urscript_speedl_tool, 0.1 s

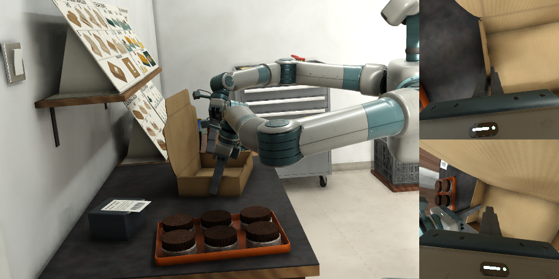R -31 398 1550, -24 80 -56, 1 58 82, 0. L -26 494 1419, -33 94 7, 22 0 98, 9. Base. Camera 519, -2 23 97, 100 8 0

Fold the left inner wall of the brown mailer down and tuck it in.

speedl(in_tool([0.043, -0.121, 0.187, 0.52, -0.12, 0.42]), a=5) # right
rq_move(255) # right
speedl(in_tool([0.000, 0.000, 0.000, 0.00, 0.00, 0.00]), a=5) # left
rq_move(245) # left
set_base([0.000, 0.000, 0.00])
